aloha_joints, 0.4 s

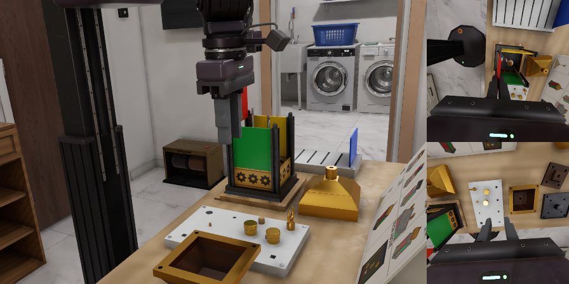R joints 88 48 -112 91 -67 -2 -46, 492 -265 206, 0 0 -100, 0 -100 0, 28. L joints 93 15 -112 107 -69 -3 91, 378 17 240, 0 0 -100, 100 0 0, 3. Torso joints 944. Base. Camera 758 -798 376, -47 83 -29, 88 47 -6
[1.631, 0.258, -1.956, 1.864, -1.202, -0.053, 1.586, 0.03, 1.537, 0.833, -1.946, 1.593, -1.166, -0.037, -0.811, 0.25, 0.944, 0.000, 0.000, 0.000]

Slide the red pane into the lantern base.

[1.592, 0.234, -2.008, 1.820, -1.148, -0.087, 1.564, 0.00, 1.539, 0.834, -1.945, 1.594, -1.169, -0.035, -0.810, 0.25, 0.943, 0.000, 0.000, 0.000]
